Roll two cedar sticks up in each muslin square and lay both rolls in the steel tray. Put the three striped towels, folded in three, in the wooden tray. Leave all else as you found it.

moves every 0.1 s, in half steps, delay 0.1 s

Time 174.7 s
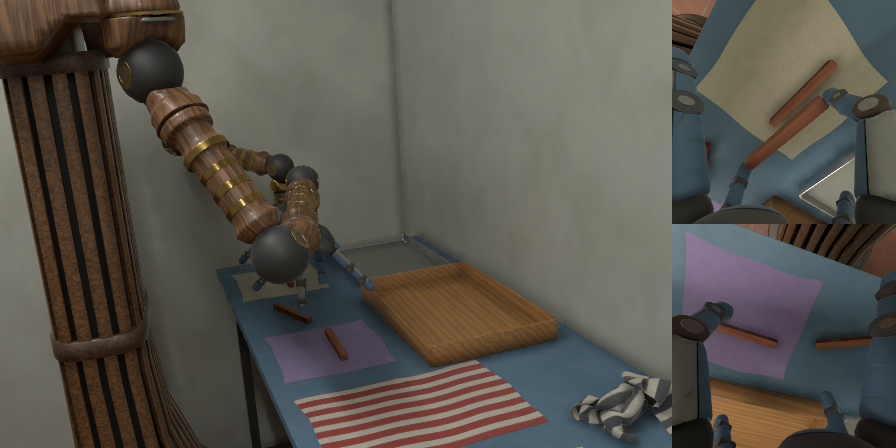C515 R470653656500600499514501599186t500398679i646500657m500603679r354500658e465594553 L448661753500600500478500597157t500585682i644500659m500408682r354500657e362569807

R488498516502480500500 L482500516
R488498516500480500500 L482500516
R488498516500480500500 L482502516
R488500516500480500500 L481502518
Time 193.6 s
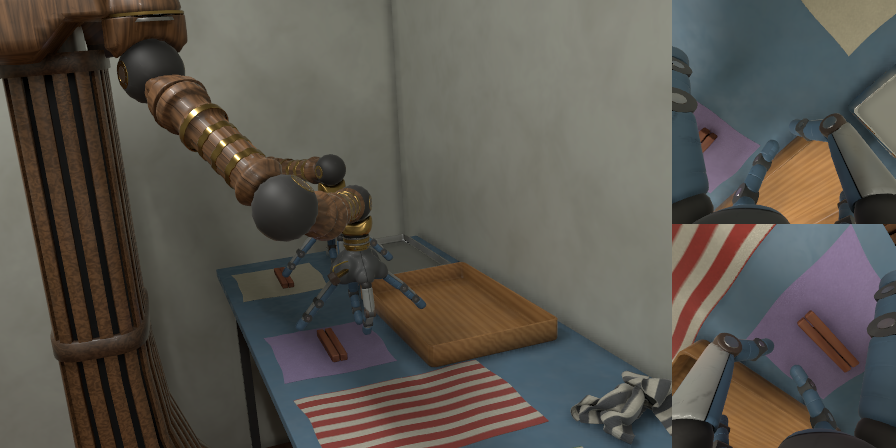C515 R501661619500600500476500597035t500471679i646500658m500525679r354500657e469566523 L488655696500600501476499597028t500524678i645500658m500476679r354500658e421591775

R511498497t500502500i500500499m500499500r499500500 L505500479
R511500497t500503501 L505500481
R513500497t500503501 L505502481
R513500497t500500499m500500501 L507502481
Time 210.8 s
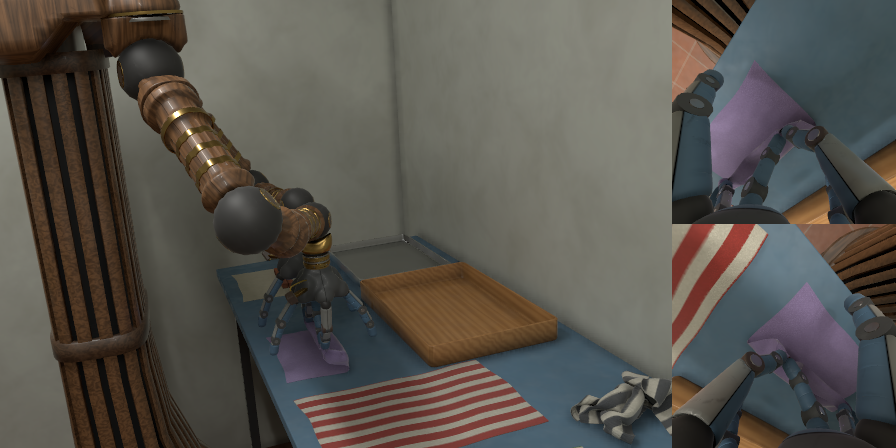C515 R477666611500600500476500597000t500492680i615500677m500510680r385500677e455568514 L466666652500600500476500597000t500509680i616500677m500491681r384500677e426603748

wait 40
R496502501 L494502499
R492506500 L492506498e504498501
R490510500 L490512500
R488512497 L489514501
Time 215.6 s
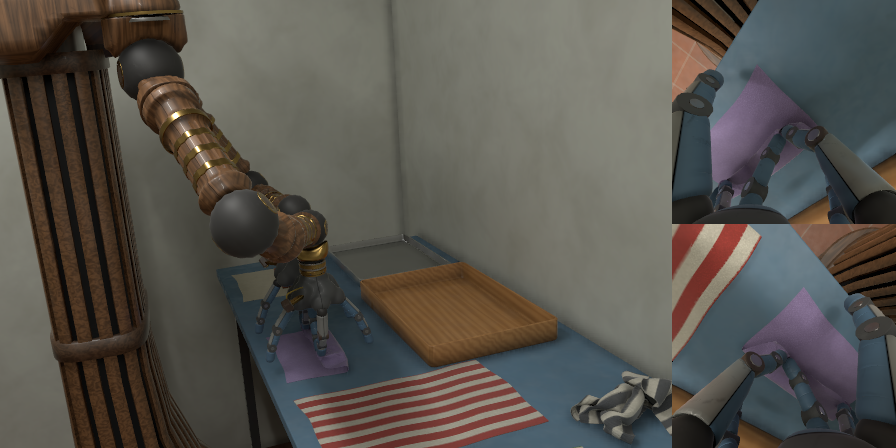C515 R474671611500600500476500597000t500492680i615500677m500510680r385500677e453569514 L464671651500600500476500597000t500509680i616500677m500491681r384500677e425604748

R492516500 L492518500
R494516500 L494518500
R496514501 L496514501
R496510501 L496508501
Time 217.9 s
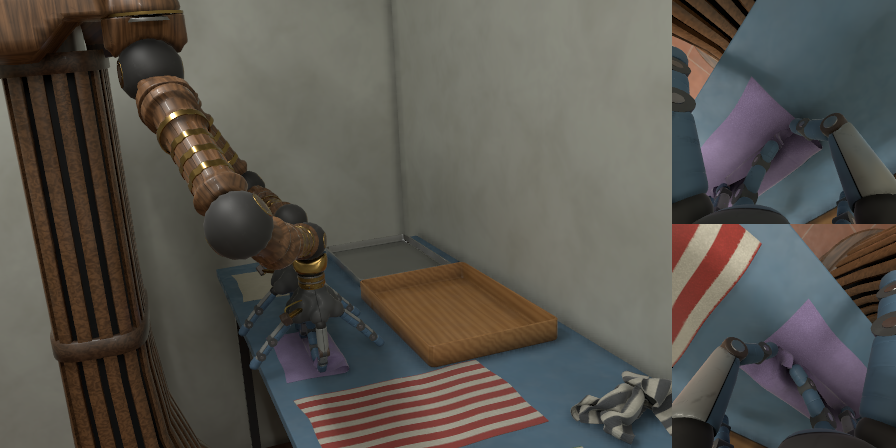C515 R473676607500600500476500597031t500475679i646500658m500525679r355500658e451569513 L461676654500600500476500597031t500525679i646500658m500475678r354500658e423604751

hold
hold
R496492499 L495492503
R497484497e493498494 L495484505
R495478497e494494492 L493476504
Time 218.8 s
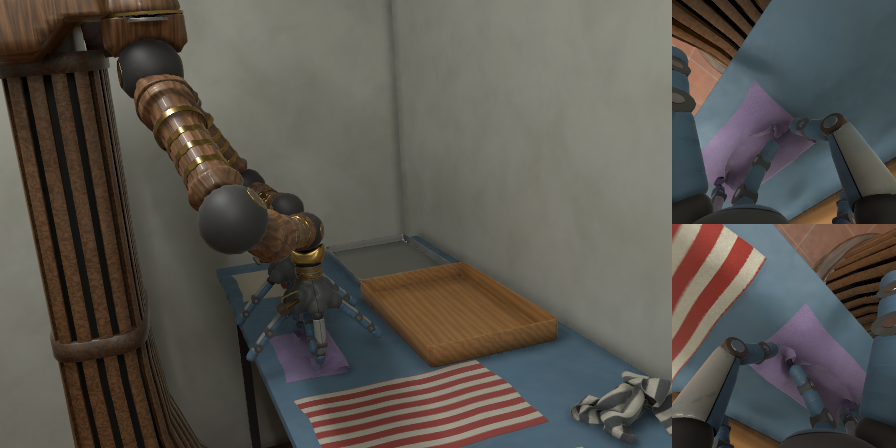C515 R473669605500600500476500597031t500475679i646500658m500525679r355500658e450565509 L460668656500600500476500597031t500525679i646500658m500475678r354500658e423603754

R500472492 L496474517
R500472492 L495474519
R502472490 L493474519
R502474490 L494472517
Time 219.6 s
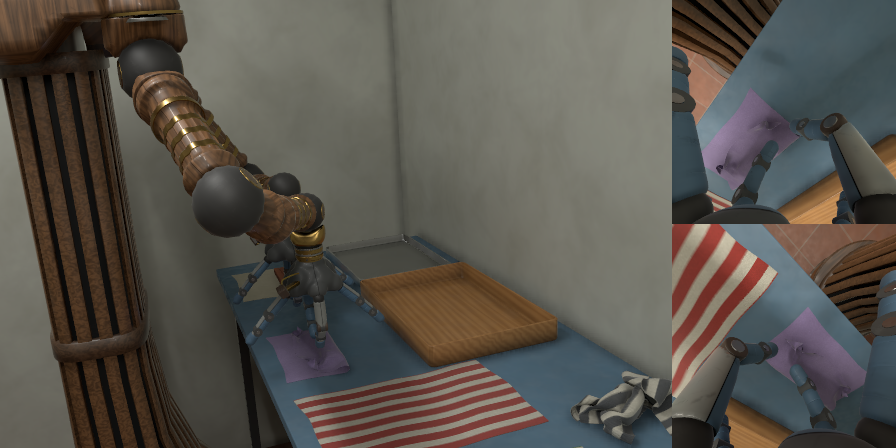C515 R474658601500600500476500597031t500475679i646500658m500525679r355500658e450557505 L458658663500600500476500597031t500525679i646500658m500475678r354500658e422600760

hold
hold
hold
R497502505t500498500m500502500 L499504498t500503500m500497500
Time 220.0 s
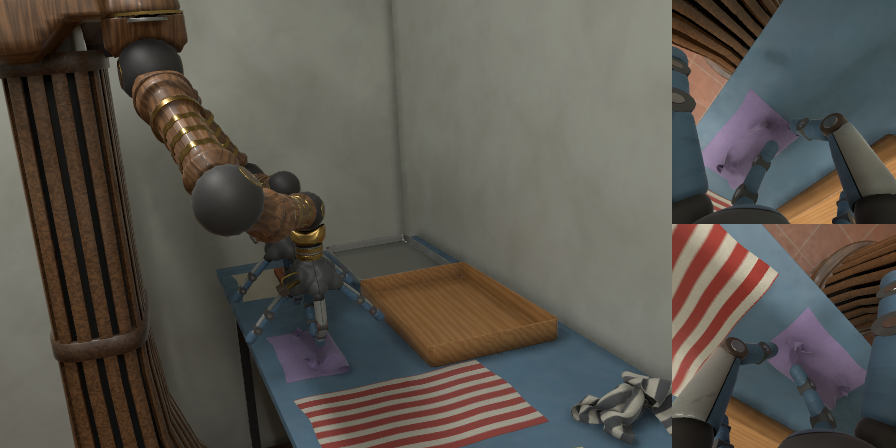C515 R474658601500600500476500597031t500475679i646500658m500525679r355500658e450557505 L458657663500600500476500597031t500525679i646500658m500475678r354500658e423600760

R496506509 L500508492
R493512511 L499512485t500502500
R490516514 L500516482
R490518516 L501518480
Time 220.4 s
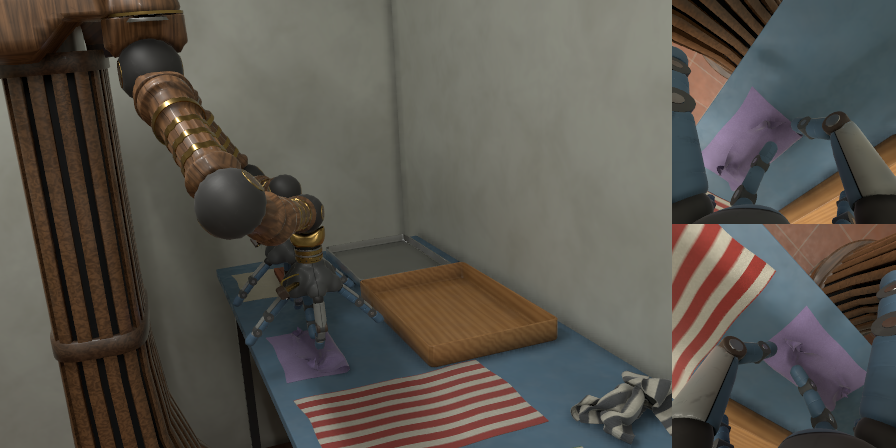C515 R473661603500600500476500597035t500473679i646500658m500527679r355500658e451559506 L459660660499600500476500597036t500528679i646500658m500472678r354500658e423601757

R490518514 L501518480
R490516514 L499518479
R492516517 L499516479
R492518517e499522514 L499518479
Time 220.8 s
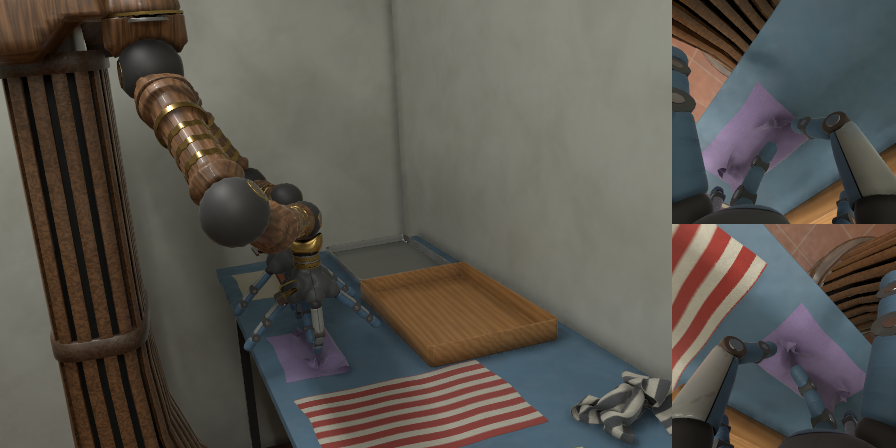C515 R471665606500600500476500597035t500473679i646500658m500527679r355500658e452563509 L459665654499600500476500597036t500528679i646500658m500472678r354500658e424603752

R490518514e497522512 L500520482
R491522510 L501522488
R496524507 L498524493
R497518503 L496520499
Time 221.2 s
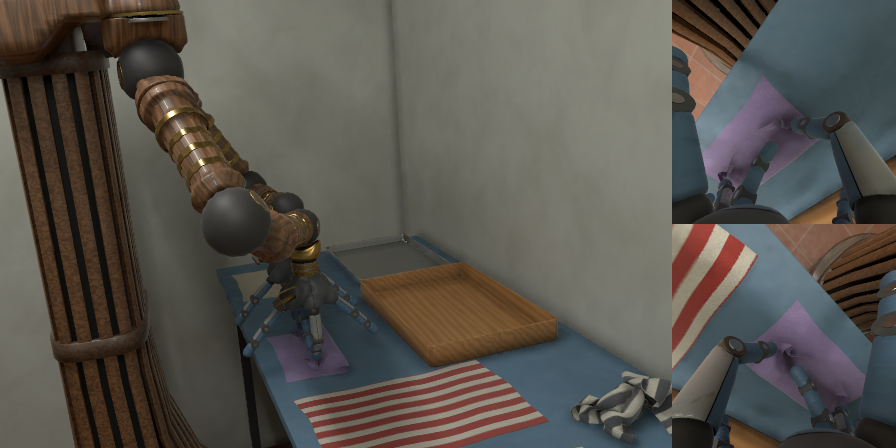C515 R470670608500600500476500597035t500473679i646500658m500527679r355500658e451568512 L460670652500600500476500597036t500528679i646500658m500472678r354500658e424604749

R498512501 L498514501
R498506501
L498500501
hold
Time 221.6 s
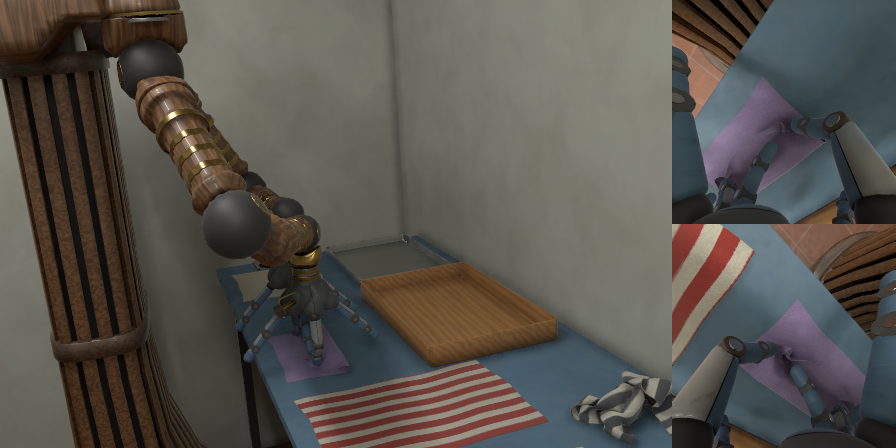C515 R470672608500600500476500597035t500473679i646500658m500527679r355500658e451568512 L460672652500600500476500597036t500528679i646500658m500472678r354500658e424604749

hold
R498504501 L497506503
R496510501 L495512503
R495512503 L495514503
R495512503 L495514505
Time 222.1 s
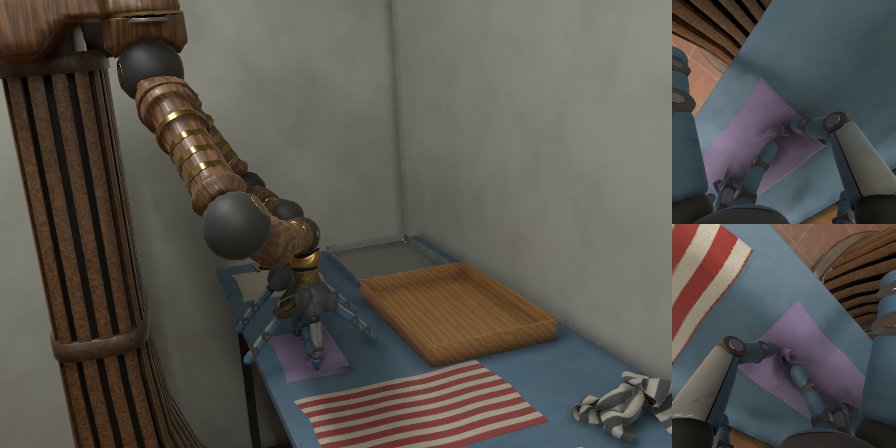C515 R470674608500600500476500597035t500473679i646500658m500527679r355500658e451569513 L459674652500600500476500597036t500528679i646500658m500472678r354500658e423604750

R495514503 L495512505
R496512501 L495510503
L495506503
R498500501
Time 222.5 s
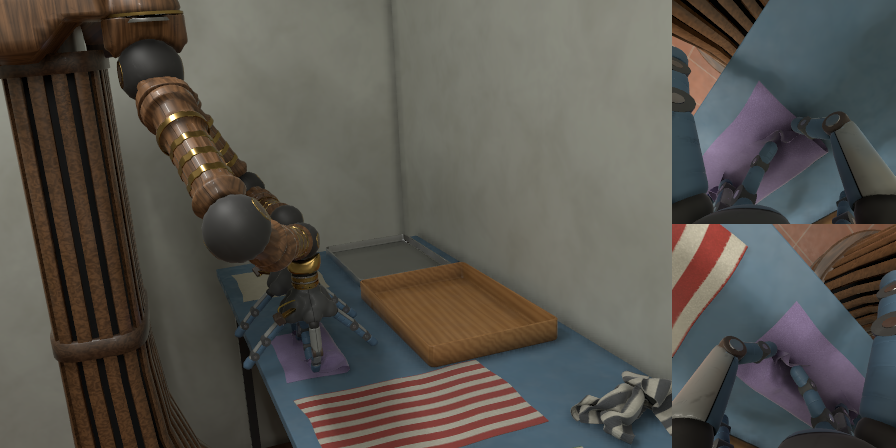C515 R470677608500600500476500597035t500473679i646500658m500527679r355500658e450570513 L459677653500600500476500597036t500528679i646500658m500472678r354500658e422605750

L498500501
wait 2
Rt500504500m500497500 Lt500497500m500502500
Rt500506500m500495500 Lt500495500m500504500
Rt500506500m500495500 Lt500495500m500504500
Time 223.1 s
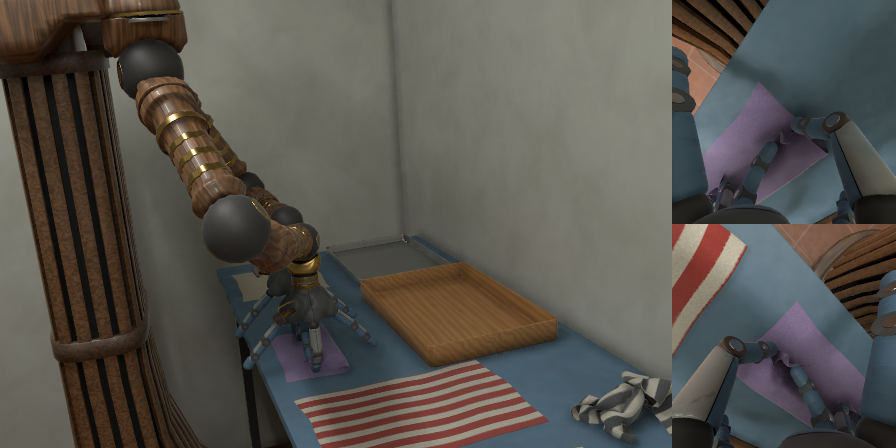C515 R470677609500600500476500597032t500475679i646500658m500526679r355500658e450570513 L459677653500600500476500597034t500526679i646500658m500473679r354500658e422605750

Rt500506500m500495500 Lt500495500m500504500
Rt500506500m500495500 Lt500495500m500505500
Rt500506500m500494500 Lt500495500
Rt500506499m500494499 Lt500495500m500505500
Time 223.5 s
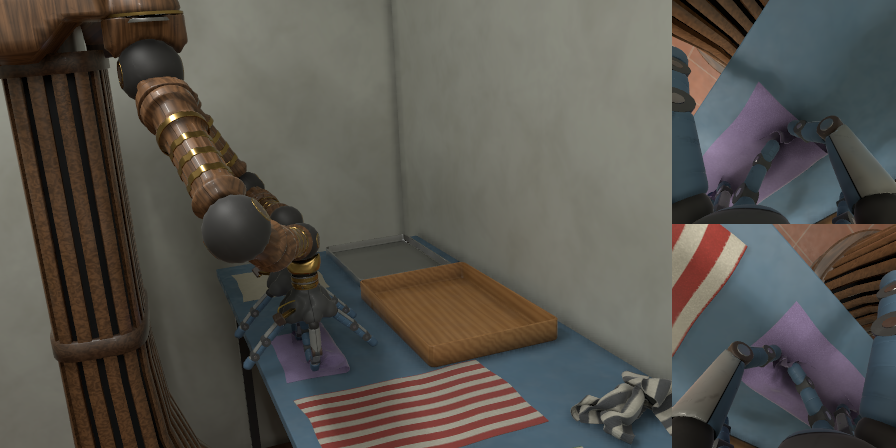C515 R470677609500600500476500597018t500483680i646500658m500520679r355500658e450570513 L459677653500600500476500597022t500519679i646500658m500478679r354500658e422605750

Rt500506499m500494499 Lt500495500m500505500
Rt500506500m500494500 Lt500495500m500505500
Rt500505500 Lt500495500m500505500
Rt500506500m500494500 Lt500495500m500505500
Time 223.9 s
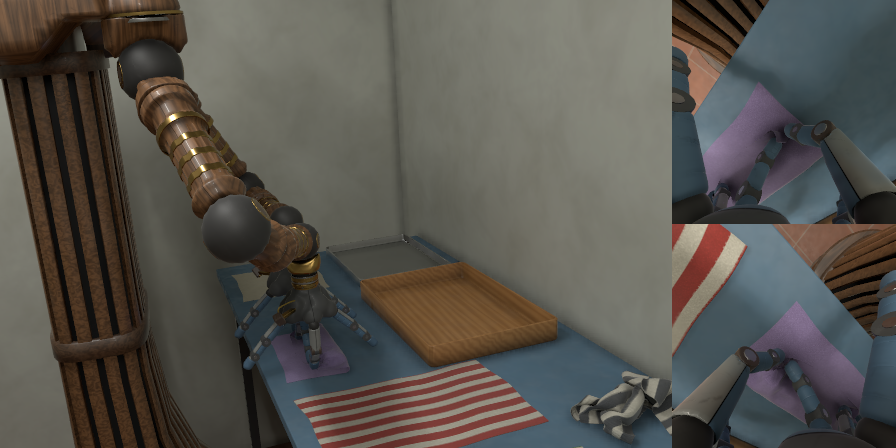C515 R470677609500600500476500597005t500490679i646500658m500514680r355500658e450570513 L459677653500600500476500597010t500513679i646500658m500484679r354500658e422605750

Rt500506500m500493499 Lt500494500m500506500
Rt500507500m500492500 Lt500494500m500506500
Rm500490500 Lt500494500m500506499
Rt500513494i497500502m500483490r502500502 Lt500494500m500508501
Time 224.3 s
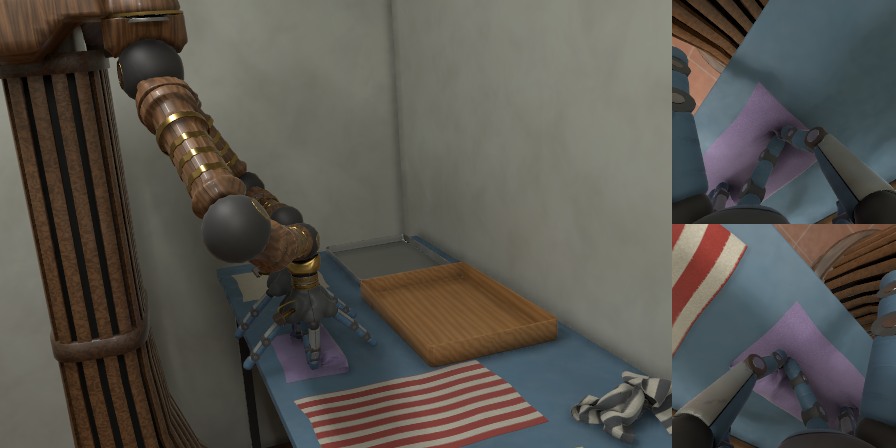C515 R470677609500600500476500597000t500492682i646500658m500512683r355500658e450570513 L459677653500600500476500597000t500507680i646500658m500488680r354500658e422605750

Rt500523488i493500506m500472481r508500506 Lm500509500
Rt500530482i492500506m500464472 Lt500491497m500512496
Rt500529483i492500506m500463473r508500506 Lt500481490i495500505m500521486r503500503
Ri492500506r508500506 Lt500472485i492500506m500532478r507500506
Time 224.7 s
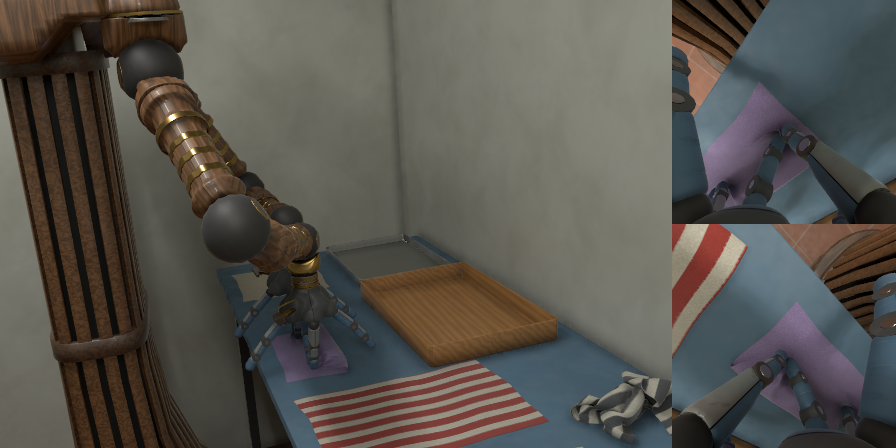C515 R470677609500600500476500597000t500494682i639500663m500513683r362500664e450570513 L459676653500600500476500597000t500509683i646500658m500491683r354500658e422605750

Ri492500505r508500505 Lt500470483m500537474r509500508
Ri492500505r508500505 Li490500507r508500506
Ri492500505r508500505 Li495500504r509500506
Ri492500505r508500505 Li498500501r506500504
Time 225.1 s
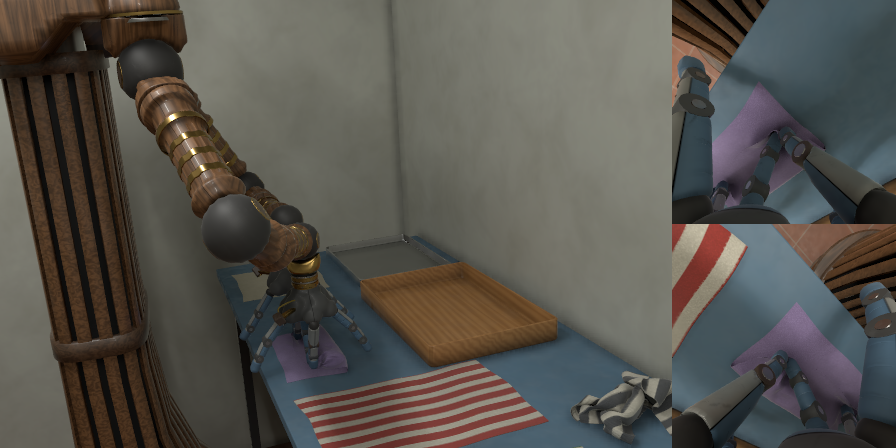C515 R470677609500600500476500597000t500494682i629500670m500513683r371500670e450570513 L459676653500600500476500597000t500504681i630500670m503488684r366500668e422605750

Ri491500505r509500505 Lr501500501
Ri491500504r508500504 Li501500499r498500499
Ri493500503r507500503 Li503500498
hold
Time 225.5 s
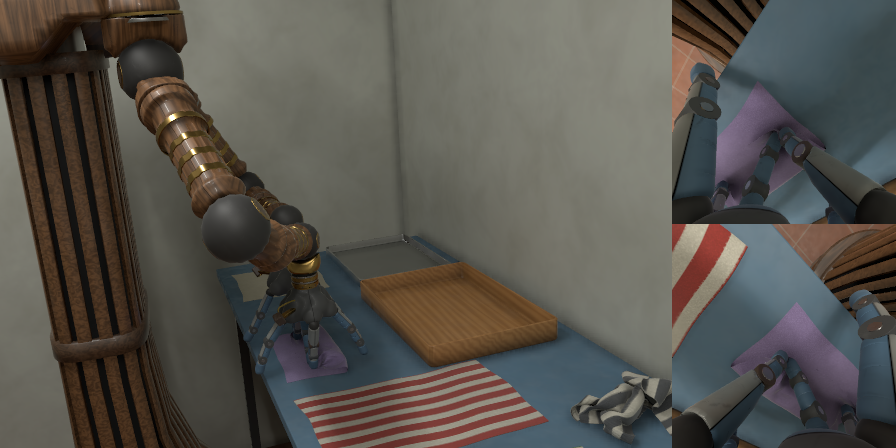C515 R470676609500600500476500597000t500494682i617500676m500513683r383500676e450570513 L459676653500600500476500597000t500504681i625500674m504488684r371500671e422605750

hold
R498498501 L498500501
R500494502 L500496502i503500498
R501488502 L500490500
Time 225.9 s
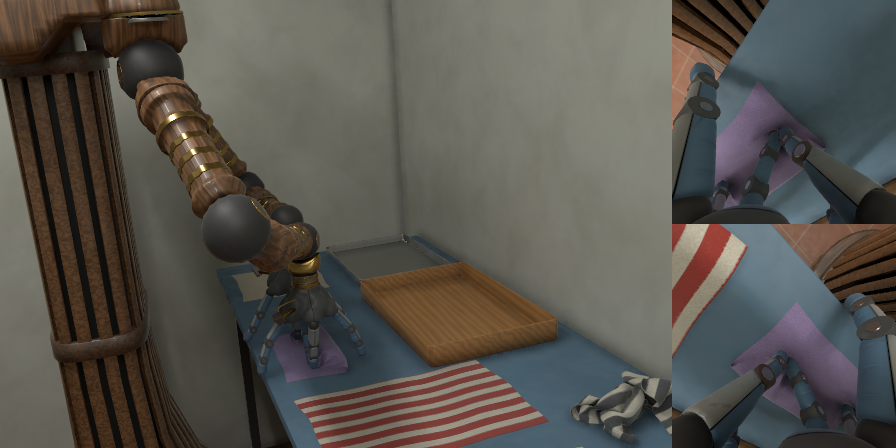C515 R470676609500600500476500597000t500494682i616500676m500513683r385500677e451570513 L459676653500600500476500597000t500504681i626500673m504488684r371500671e422605750

R501484504 L500484500
R499484504 L501482502
R500484502 L503484503
R501484502 L502484500
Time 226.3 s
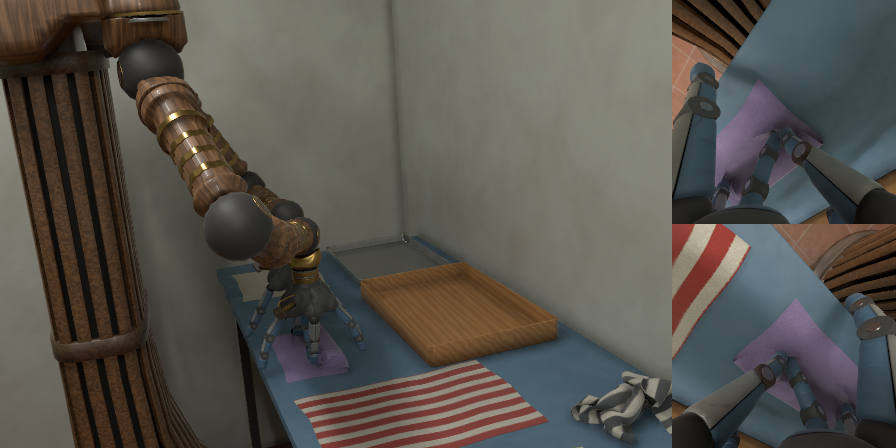C515 R470673609500600500476500597000t500495682i616500676m500513683r385500677e451569513 L460673653500600500476500597000t500504681i626500673m505488684r371500671e423604750

R501484502 L500484500
R501488502 L500488500
R500490502 L500492502t500475485
L500494502
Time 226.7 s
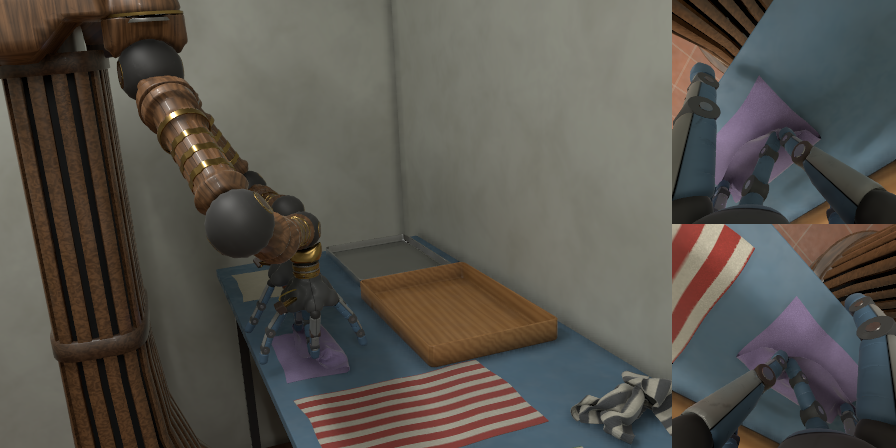C515 R471670609500600500476500597000t500495682i616500676m500513683r385500677e452568512 L460670653500600500476500597000t500503681i626500673m505488684r371500671e424604750

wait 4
L498500501
hold
hold
hold
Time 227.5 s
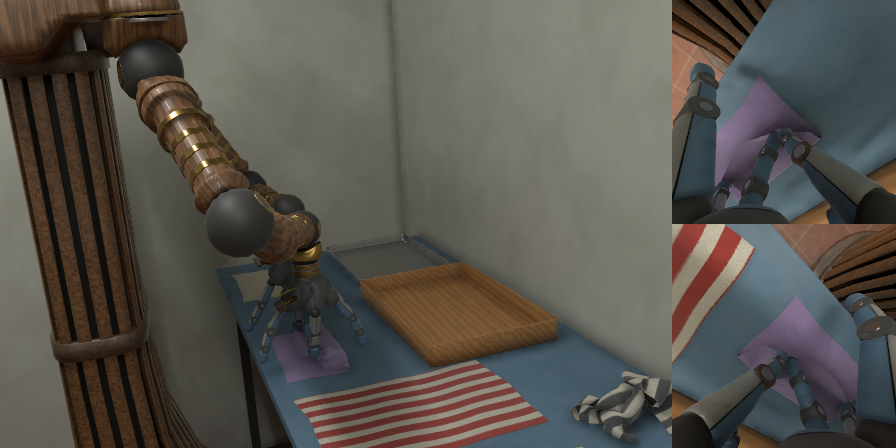C515 R471670609500600500476500597000t500495682i616500676m500513683r385500677e452568512 L460670653500600500476500597000t500503680i626500673m505488684r371500671e424604750

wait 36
R501494502t500525485m500464475 L501494502t500477486m495538475
R507486504t500523487m500467478 L506486501t500480488m495534478
R511480505t500521488m500470480e504498501 L512480503t500482490m494532481
R515476506t500520489m500471482 L516478504t500483490m494530482
R519476507t500519490m500472483 L517476504t500484491m494528483
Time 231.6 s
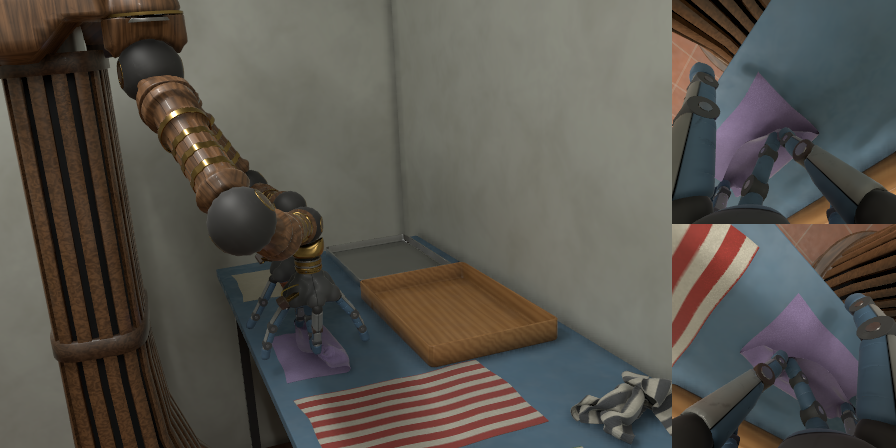C515 R473667610500600500476500597000t500495682i616500676m500513683r385500677e453567513 L463667653500600500476500597000t500503681i626500673m506488684r371500671e426603750

R519478507t500518491m500473484 L519476505m494528484
R521478507m500474485 L521480505t500485492m494527485
R523480508t500517491m500474485 L521482507m494526485
R525482508m500475485 L525482508
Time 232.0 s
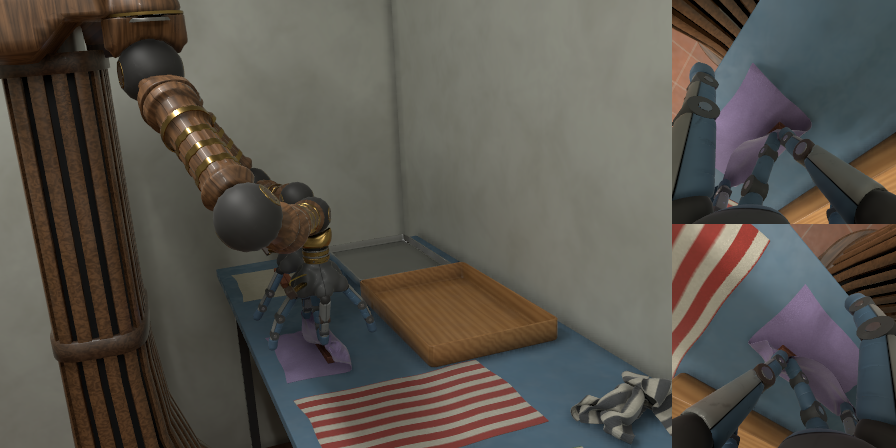C515 R478662611500600500476500597000t500494682i616500677m500514683r385500677e457565514 L468662654500600500476500597000t500503681i626500673m506488684r371500671e429601750

R525486508t500517491 L525486508t500486492
R525488506 L525488508m494526486
R527490507 L527490509
R527494509t500516492 L529494509t500486493m494525486
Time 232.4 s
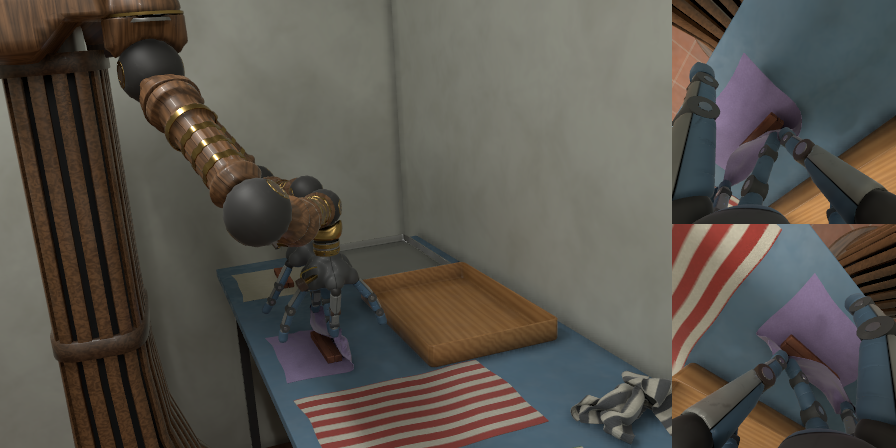C515 R484659613500600500476500597000t500495682i616500677m500514683r385500677e460564515 L474659655500600500476500597000t500504681i626500673m506488684r371500671e432600750

R526496511 L529496507
R529498509m500476486 L527498507
R529500509 L527502509
R527502509 L528504511
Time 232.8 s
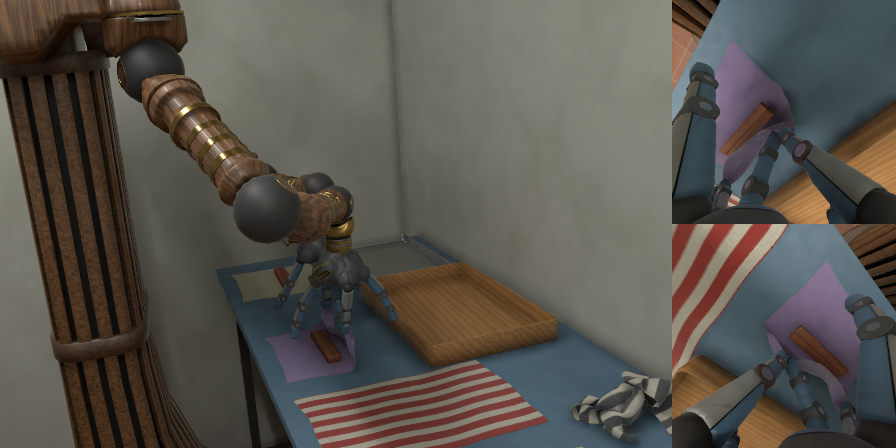C515 R491659615500600500476500597000t500495682i616500677m500514683r385500677e464564518 L481659657499600500476500597000t500503681i626500673m506488684r371500671e434598749

R527506509500500498500 L527504509
R527508509 L527506509
R525508508 L527508509
R525510506 L525512508
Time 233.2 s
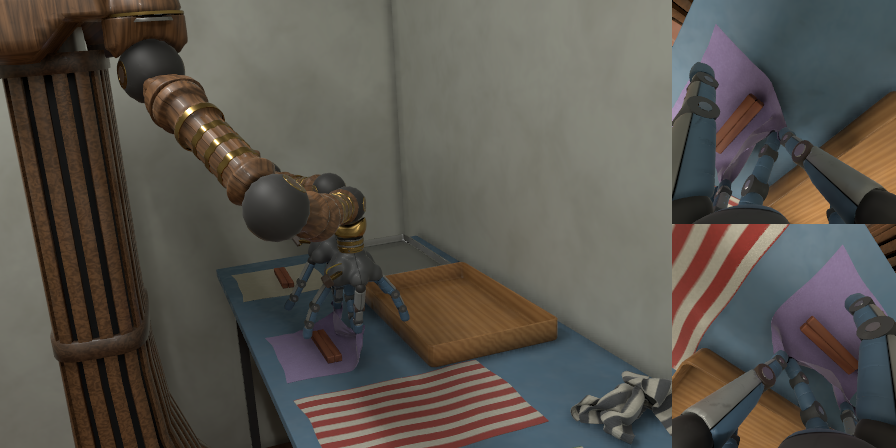C515 R498661616500600500476500597000t500495682i616500677m500514683r385500677e467565521 L487660659499600500476500597000t500503681i626500673m506488684r371500671e437596749

R525512508 L523512508
R525514508 L523514508
R523514508 L523516508
R521516507 L521518507
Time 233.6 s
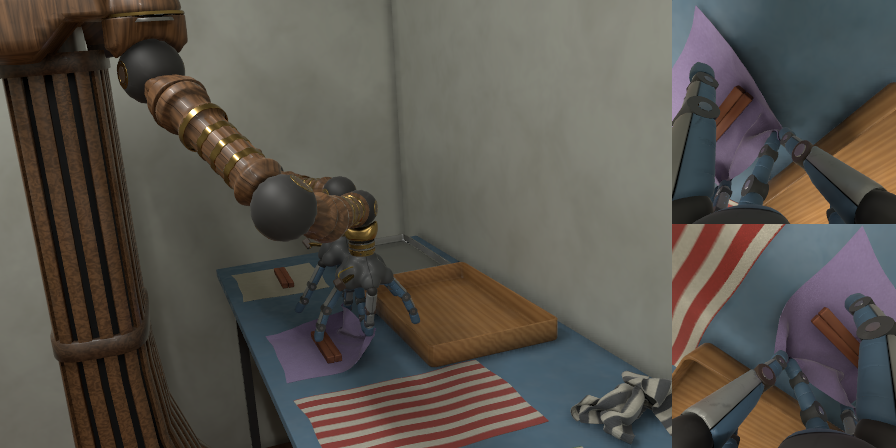C515 R505664618500600500476500597000t500495682i616500677m500514683r385500677e470566524 L494664660499600500476500597000t500503681i626500673m506488684r371500671e438596748

R519520507 L519520507
R517522506 L517522506
R515524506 L515524506
R511524505 L513524505
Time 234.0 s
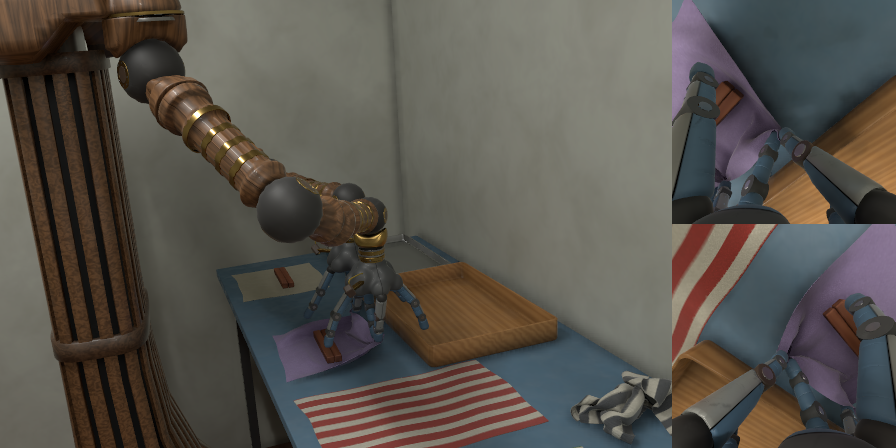C515 R509670619500600500476500597000t500495682i616500677m500514683r385500677e471568527 L498670661499600500476500597000t500503681i626500673m506488684r371500671e439595747

R509524504 L511524505
R507520504 L507520504
R504514501 L503514503e505496497
R502506500 L500506502e506494500
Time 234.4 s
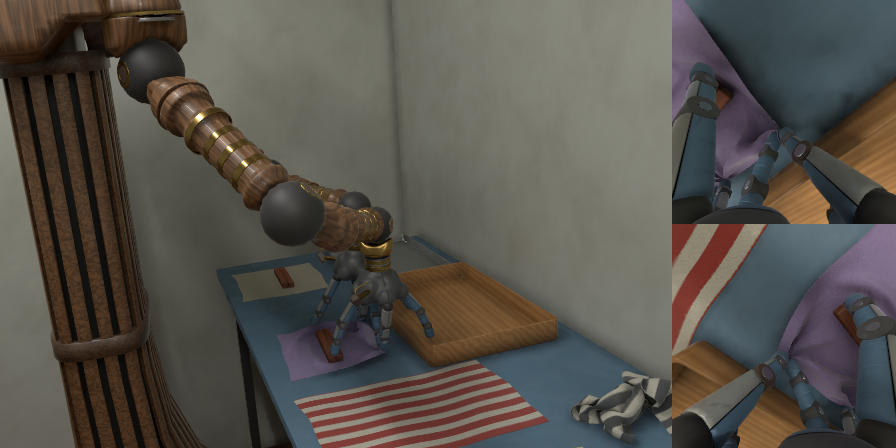C515 R511675619500600500476500597000t500495682i616500676m500514683r385500677e472570529 L501675662499600500476500597000t500503681i626500673m506488684r371500671e440595746

L498500501
R498500501
hold
hold
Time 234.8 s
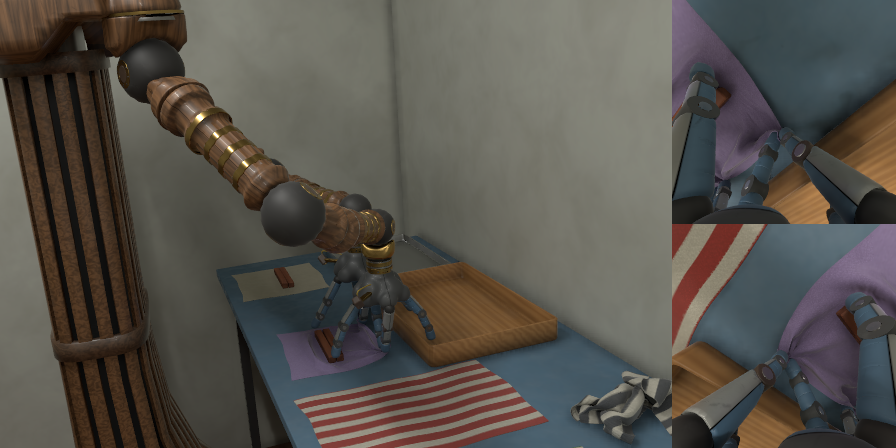C515 R511675619500600500476500597000t500495682i617499676m500514683r385500677e472570530 L501675662500600500476500597000t500503681i626500673m506488684r371500671e440595746

hold
hold
hold
hold
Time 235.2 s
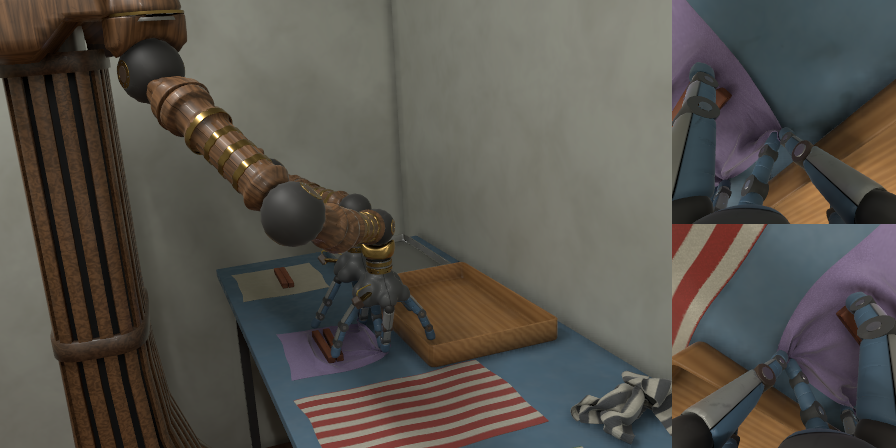C515 R511675619500600500476500597000t500495682i617499676m500514683r385500677e472570530 L501675662500600500476500597000t500503681i626500673m506488684r371500671e440595746

hold
hold
hold
hold
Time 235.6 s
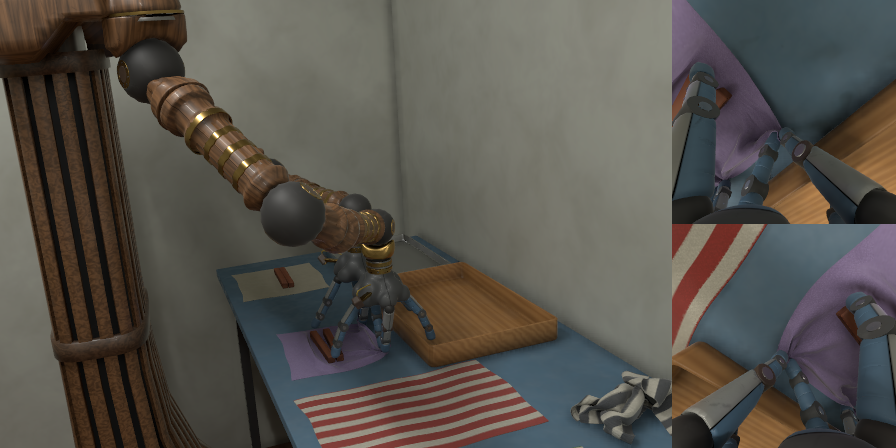C515 R511675619500600500476500597000t500495682i617499676m500514683r385500677e472570530 L501675662500600500476500597000t500503681i626500673m506488684r371500671e440595746

hold
hold
hold
hold
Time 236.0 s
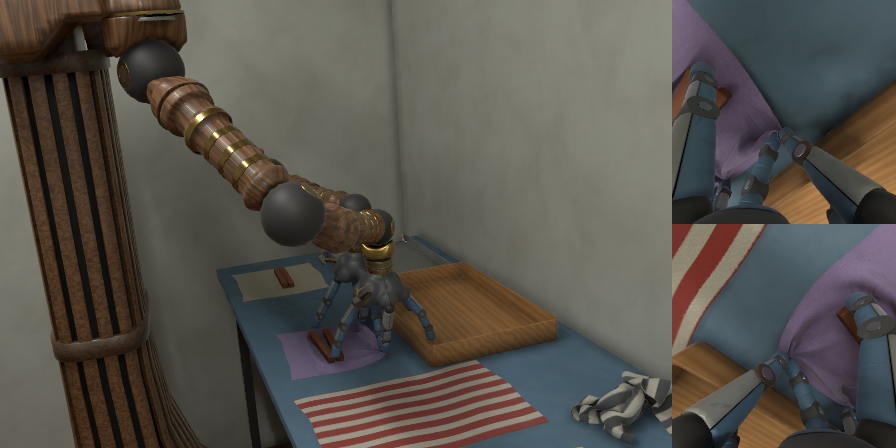C515 R511675619500600500476500597000t500495682i617499676m500514683r385500677e472570530 L501675662500600500476500597000t500503681i626500673m506488684r371500671e440595746

hold
hold
hold
hold
Li504500498
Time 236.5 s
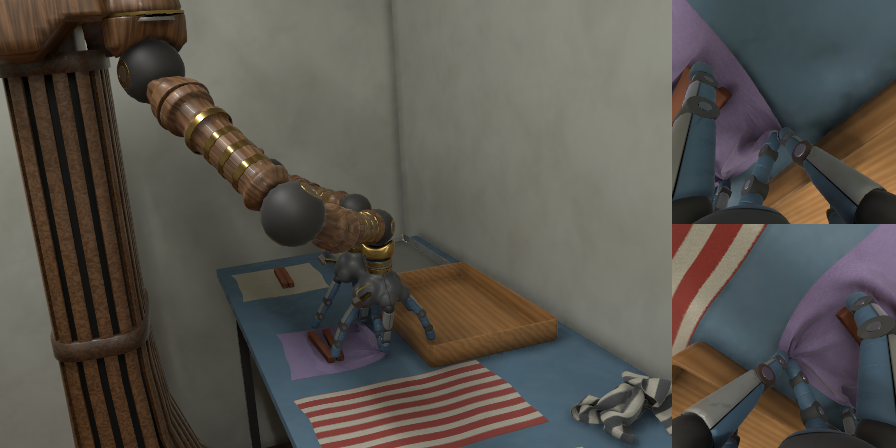C515 R511675619500600500476500597000t500495682i617500676m500514683r385500677e472570530 L501675662500600500476500597000t500503681i626500673m506488684r371500671e440595746

Rt500513494i502500499m500479488r495500498 Lt500489494i505500496m494521488r498500498
Rt500503497i510500495m500489492r483500491 Lt500499497i510500493m494510492r491500493
Rt500497496i517500491m500499495r478500487 Lt500505497i515500489m494500495r490500493
Rt500493496i523500486m500501496r476500484 Lt500509498i514500488m494498496r488500491
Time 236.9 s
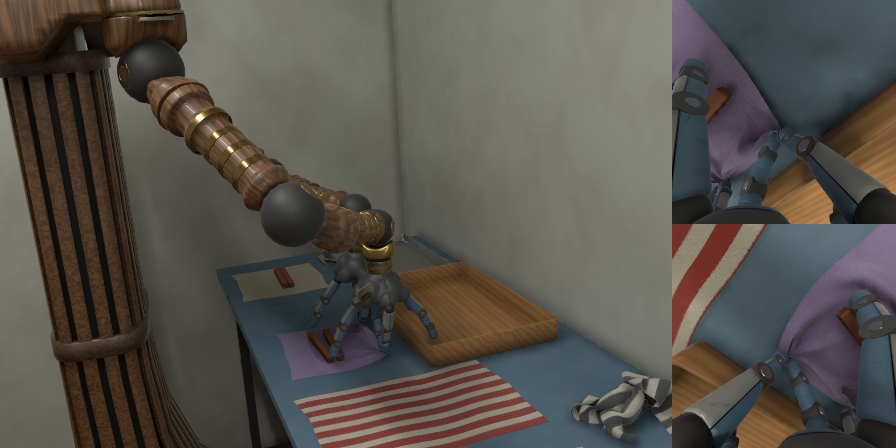C515 R512675619500600500476500597001t500494681i627500671m500514681r370500669e472570529 L501675662500600500476500597000t500505679i637500665m505488681r364500666e440595746

Rt500488498i519500487m500501497r486500489 Lt500513500i506500494m494497497r490500492
Rt500491499r492500493 Lt500509500i505500496
Rt500497500m500501500r497500497 Lt500503500m500499500
Rt500501501i502500498 Lt500499500i508500493
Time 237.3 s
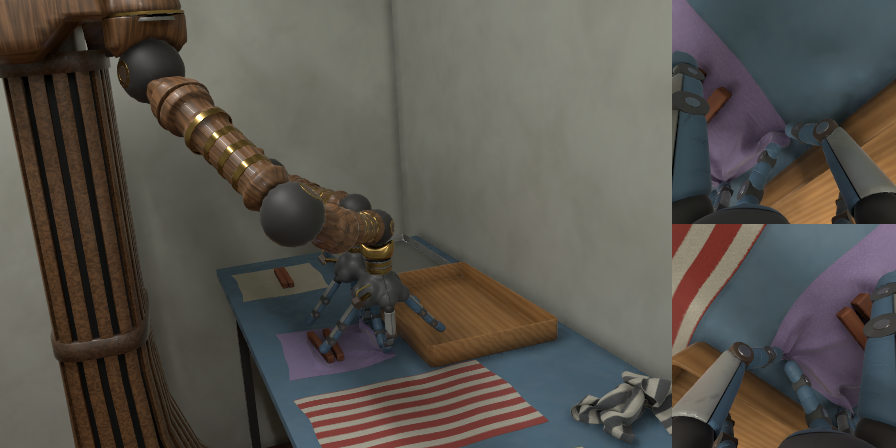C515 R511675619500600500476500597012t500483678i644500660m500515678r358500661e471570529 L501675662500600500476500597012t500517679i642500661m499485678r355500659e440595746

Rt500502501m500500501 Li505500496r499500499
Ri503500497r495500496 Lt500499500
hold
Rr498500498
